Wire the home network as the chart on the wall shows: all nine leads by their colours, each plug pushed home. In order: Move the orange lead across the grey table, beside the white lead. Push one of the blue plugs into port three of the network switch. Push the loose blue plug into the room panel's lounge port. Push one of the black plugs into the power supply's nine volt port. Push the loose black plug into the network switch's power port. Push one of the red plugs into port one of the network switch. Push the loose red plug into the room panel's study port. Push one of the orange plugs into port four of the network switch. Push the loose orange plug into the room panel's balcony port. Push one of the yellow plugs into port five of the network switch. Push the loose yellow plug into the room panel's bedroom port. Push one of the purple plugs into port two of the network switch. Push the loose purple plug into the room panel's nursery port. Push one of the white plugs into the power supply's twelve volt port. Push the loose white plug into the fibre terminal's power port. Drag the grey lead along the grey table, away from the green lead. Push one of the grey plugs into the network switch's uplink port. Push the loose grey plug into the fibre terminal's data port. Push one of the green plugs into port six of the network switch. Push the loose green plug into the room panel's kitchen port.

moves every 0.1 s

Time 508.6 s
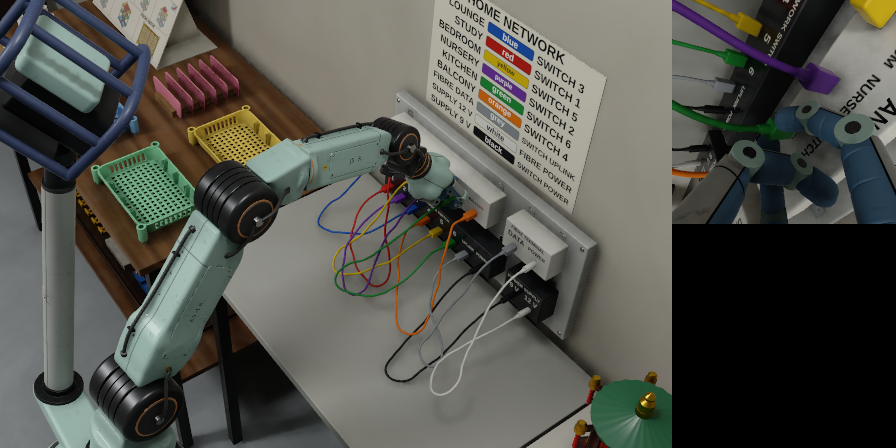C544 R555807584551581529566441547022t500528602i512494640m488493640e460741509

R509503506
R509502506
R501501501500500500500
R501502500
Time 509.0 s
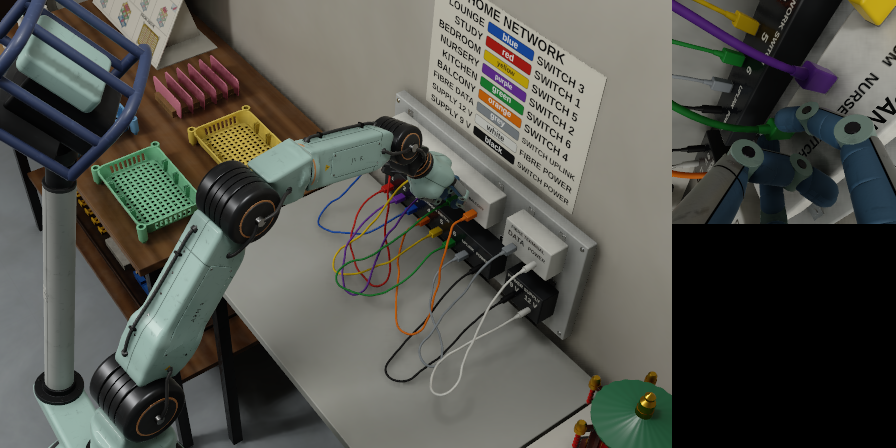C544 R555807585551581529566442547021t500528602i512495641m487493641e461742510

R502502501
hold
hold
hold
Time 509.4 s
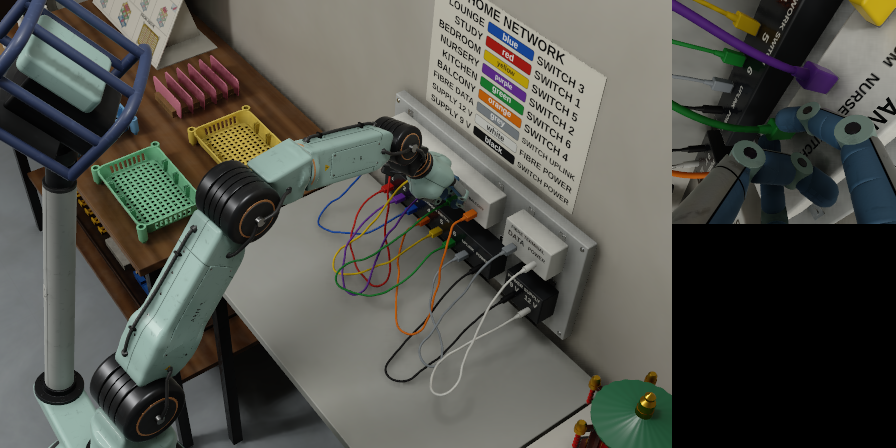C544 R555807585551581529566442547021t500528602i512495641m487494641e461741509

hold
R502502501
R498503498500500499500
R494503495
R495503496
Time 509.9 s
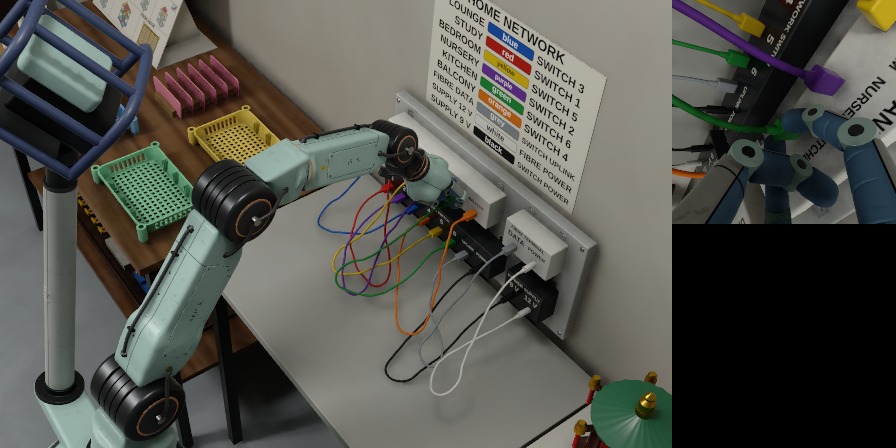C544 R554807583552580529566441547020t500528602i512501643m488500643e459740508

hold
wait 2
Ri495501497m505501496
Ri510506498m490506498
Ri510506498m490506498
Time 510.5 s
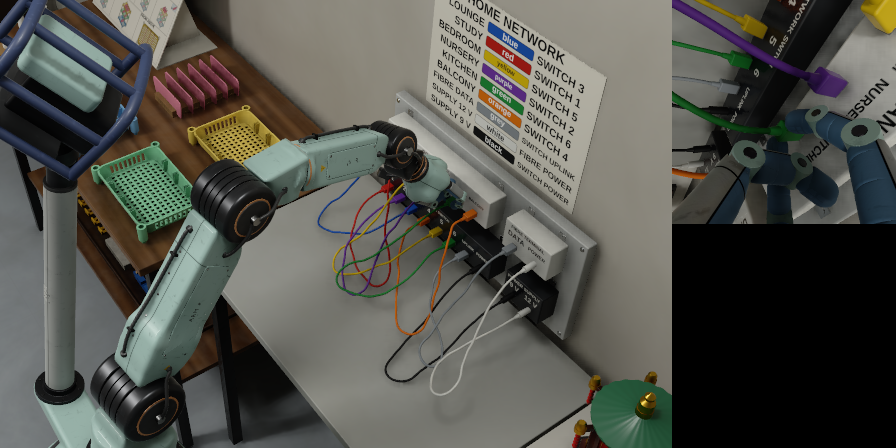C544 R553808583551581529566441547022t500528602i514503643m486502642e459740508

Ri511505498m489505498
Ri508505501m491506501
Ri500503504m499504504
Ri496502504m504503504
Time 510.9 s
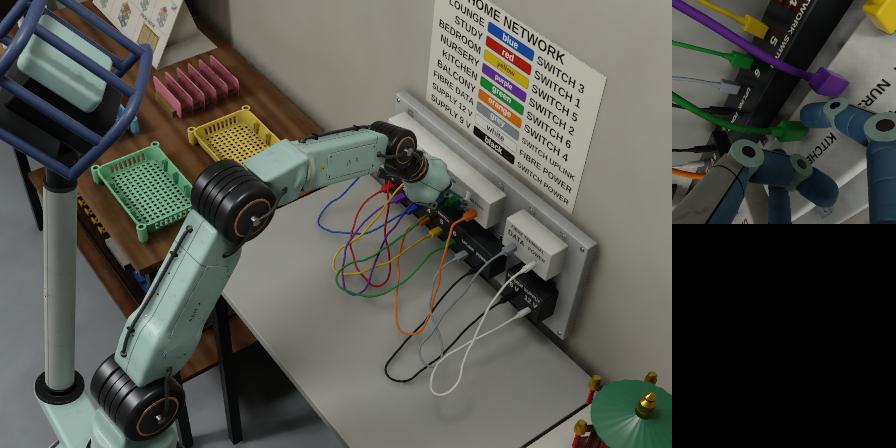C544 R553808583552581529566441547038t500528602i524509642m475509642e459740508

Ri494501504m506501504
Rm505500502
hold
hold
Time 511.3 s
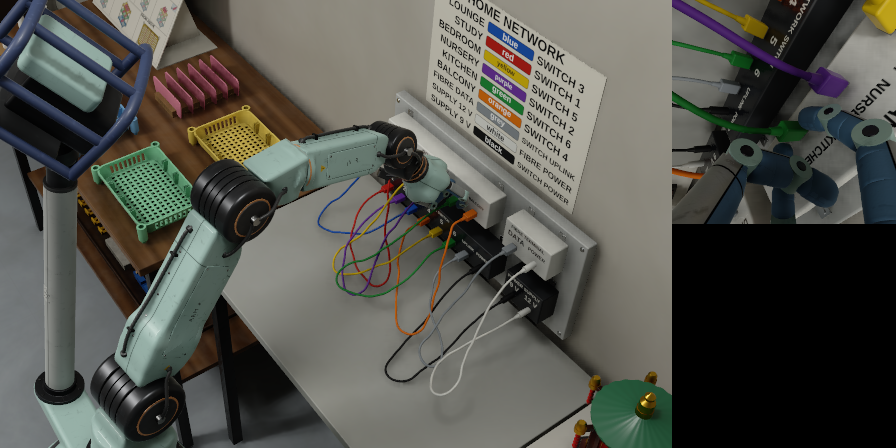C544 R553808583552581529566441547032t500529602i519511646m481510646e459740508

hold
R495492497
R490483493
R483477487
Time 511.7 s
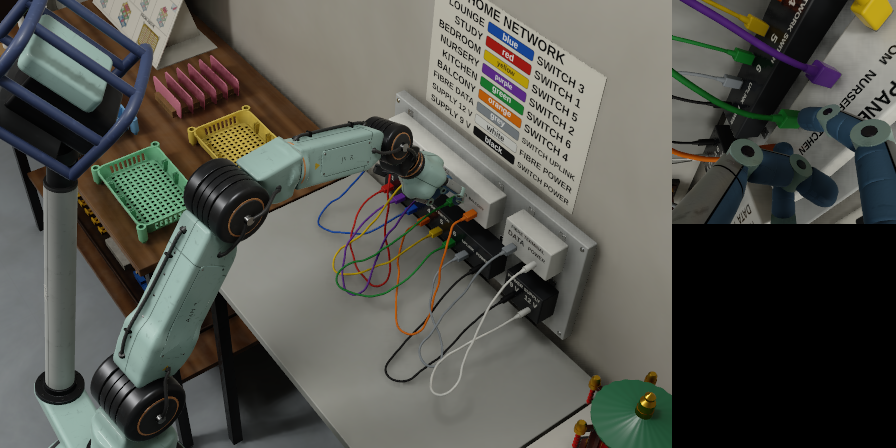C544 R550803581552580529566441547031t500528602i518510646m481510646e457738506

R477474483500500501500
R469473478499500502500
R463477474499499503500
R459481471499499504500
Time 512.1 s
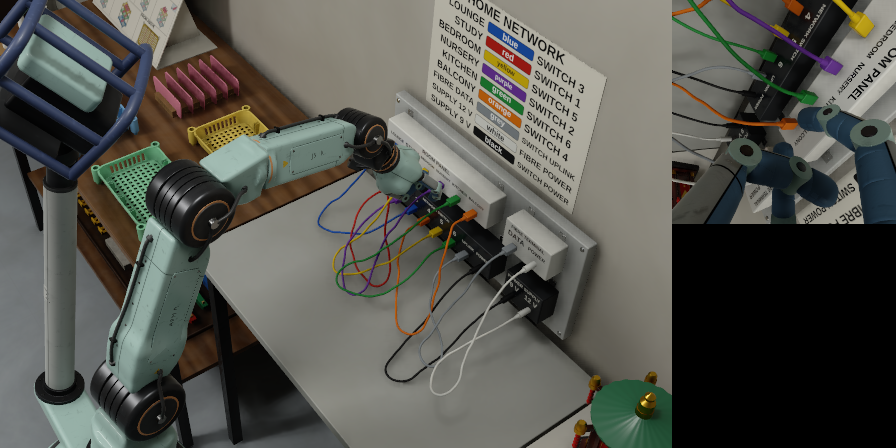C544 R536792571549582529567443548031t500529602i518510646m481510646e445729495

R457485470498500505500
R456489469497500506500
R456493468497499507500
R457496468497499507500
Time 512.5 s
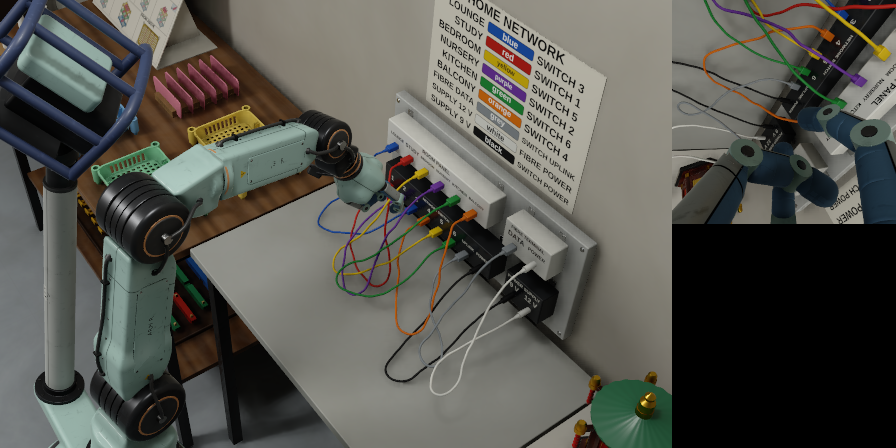C544 R517788557543586527570450550031t500528602i518510646m481510646e431724482

R458499469497499506500
R461501472498499506500
R467503476498500506500
R475504483498500504500
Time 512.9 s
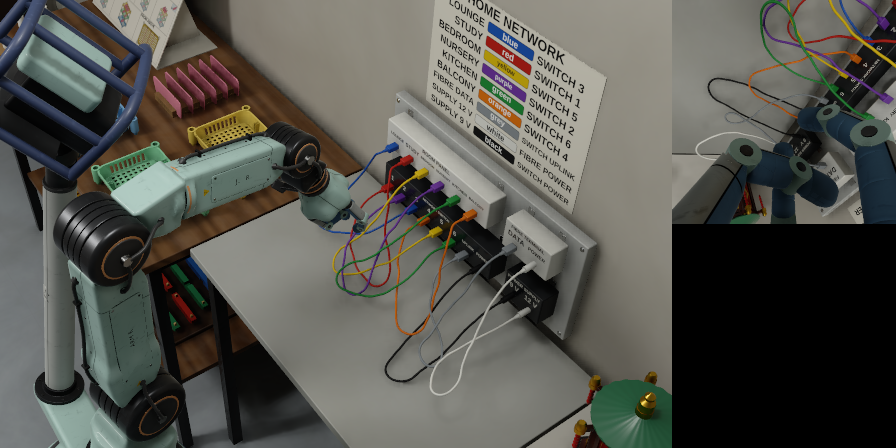C544 R501789546536590525574456552031t500528602i518510646m481510646e419722470

R483503489
R491502493499500502500
R497501498
R500500500500500501500
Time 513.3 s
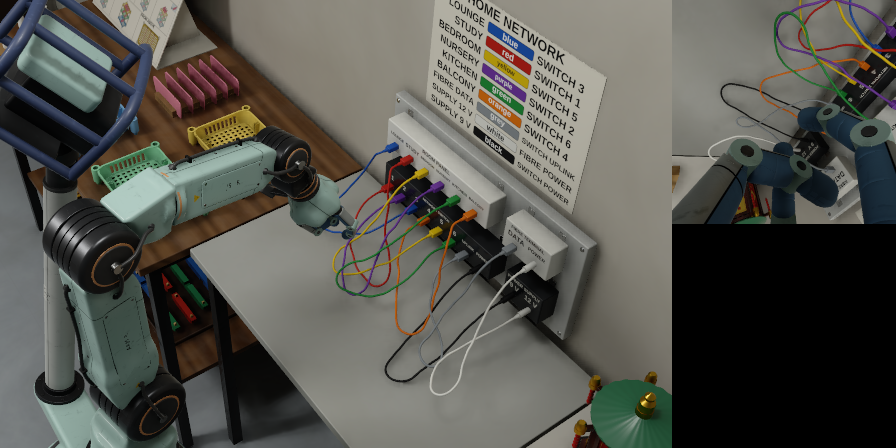C544 R497790543534591524574458552031t500528602i518510646m481510646e416722467

hold
R500500500
hold
hold
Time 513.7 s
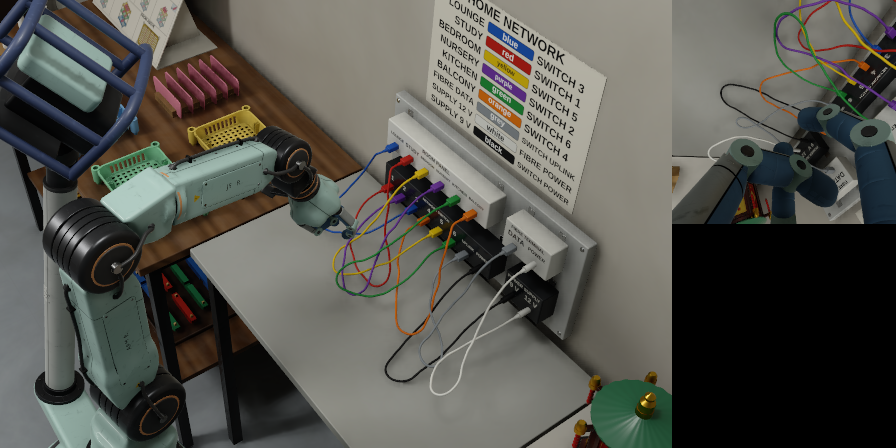C544 R497790543534591525574458552031t500528602i518510646m481510646e416722467

hold
hold
hold
hold
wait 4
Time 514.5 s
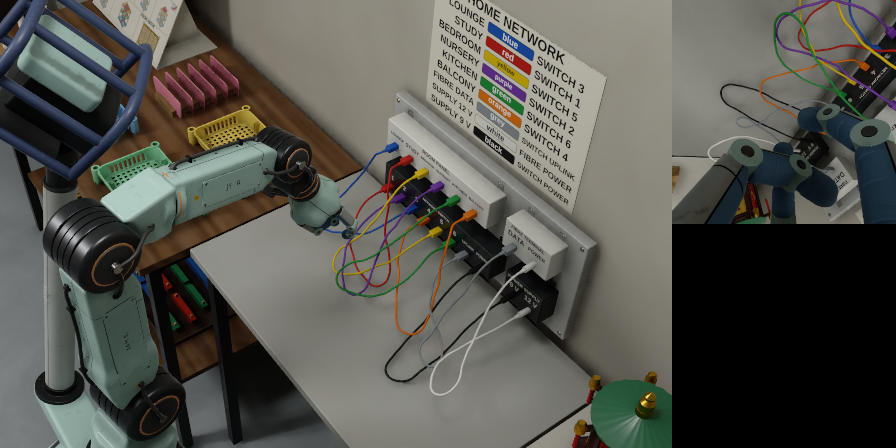C544 R497790543534591525574458552031t500528602i518510646m481510646e416722467

hold
hold
hold
hold
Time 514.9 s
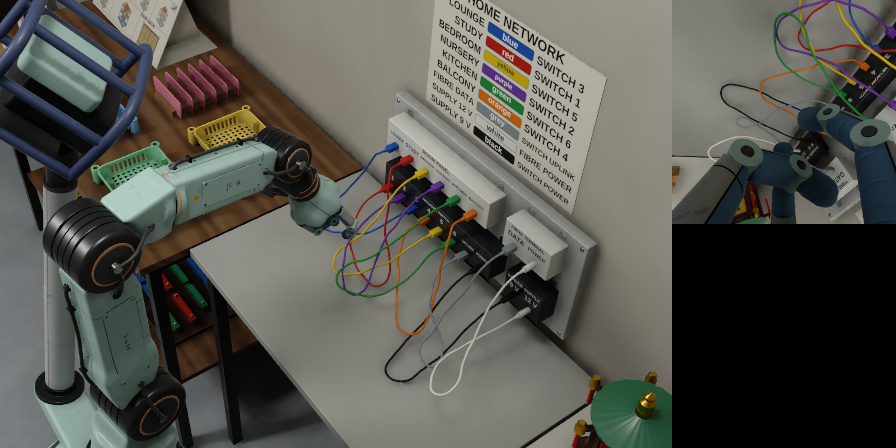C544 R497790543534591525574458552031t500528602i518510646m481510646e416722467

done
